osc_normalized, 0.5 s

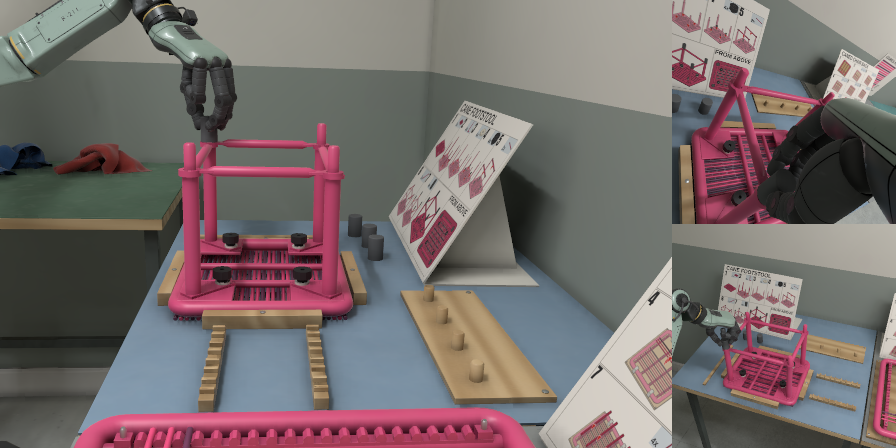R 592 11 242, 6 -2 -100, 80 -60 6, 15, tips 18 38 148, 33 71 149, 7 73 149, -13 52 67. Base. Camera 794 -1097 372, 2 96 -27, 100 -1 3

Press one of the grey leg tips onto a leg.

[0.002, 0.002, 0.052, 0.000, 0.000, 0.000, 0.99, -0.014, -0.002, -0.002, 0.001, 0.012, 0.009, 0.000, 0.000, 0.000, 0.000, 0.000, 0.000, 0.000, 0.000, 0.000]
